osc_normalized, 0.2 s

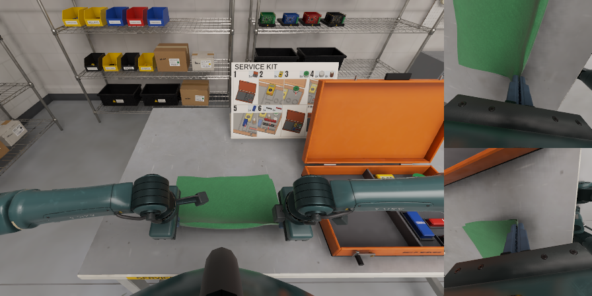R 369 -164 43, 24 0 -97, -97 -1 -24, 2. L 373 125 45, 25 -1 -97, -97 1 -25, 2. Base. Head 0 43. Camera 112 0 558, 73 0 -68, 0 -100 0

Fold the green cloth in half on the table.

[-0.087, -0.005, -0.074, 0.000, 0.000, 0.000, 1.00, -0.088, 0.000, -0.076, 0.000, 0.000, 0.000, 0.96, 0.000, 0.000, 0.000, 0.000, 0.000]
